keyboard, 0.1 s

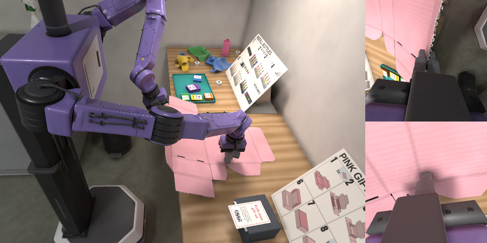R 242 767 643, 0 100 0, 100 0 9, 0. L -25 668 790, 43 90 4, -90 44 -9, 7. Base. Camera 1632, 5 66 75, 100 -7 0

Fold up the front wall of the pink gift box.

L> d17 r13 w2 l4 x7
